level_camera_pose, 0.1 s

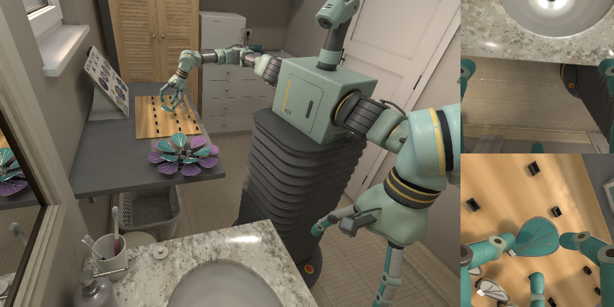R -270 557 1216, -39 91 -13, -70 -20 69, 58, tips 0 -37 146, 32 19 147, -32 19 147. L 262 368 244, 0 100 0, -79 0 61, 142, tips 0 82 147, 71 -41 147, -71 -41 147. Base. Camera 645, 5 58 81, 100 -9 0
R432639554461591487430480569058t500500500i500500500m500500500 L566592311500600500421500561142t500500500i500500500m500500500 B500500500

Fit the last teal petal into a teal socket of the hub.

R432639553461591487430480569058t500499501i499499500m501500500
